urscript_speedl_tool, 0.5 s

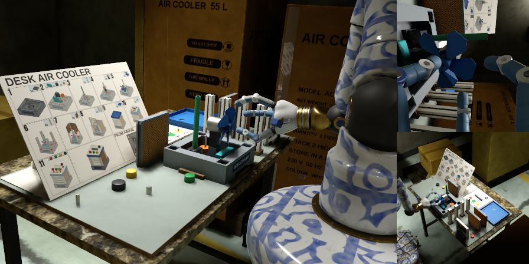R 141 258 928, -89 15 44, 14 -82 56, 65, tips 0 -41 147, 35 21 147, -35 20 146. Base. Camera 437, 2 32 95, 100 -6 0

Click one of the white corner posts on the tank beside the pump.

speedl(in_tool([-0.014, 0.045, 0.007, 0.96, -0.20, 0.32]), a=5)
rq_move(138)
set_thumb([0.000, 0.000, 0.000])
set_index([0.000, 0.000, 0.000])
set_middle([0.000, 0.000, 0.000])
set_base([0.000, 0.000, 0.000])
